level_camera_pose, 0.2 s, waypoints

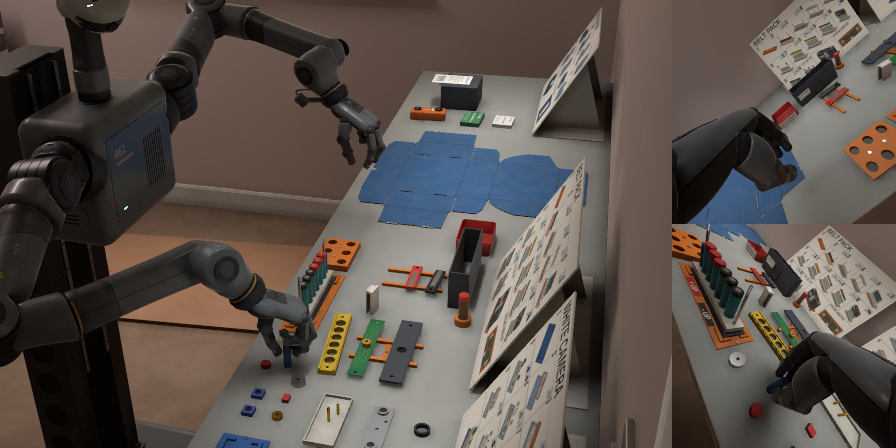R -112 907 1249, 1 100 1, 97 -1 24, 15, tips 17 31 123, 25 62 125, 6 62 124, -13 40 67. L 30 778 1755, 1 100 -1, -93 1 36, 20, tips 17 -28 124, 25 -65 125, 6 -65 125, -13 -40 67. Base. Camera 1789, -1 47 88, 100 3 0
R472727562501600501597499524015t500500500i500500500m500500500r500500500 L508695689501600499407501536020t500500500i500500500m500500500r500500500 B500500500

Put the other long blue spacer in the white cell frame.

R472727562501600501597499524007t500503500i499494500m500495500 L508695689501600499407501536021m500499500
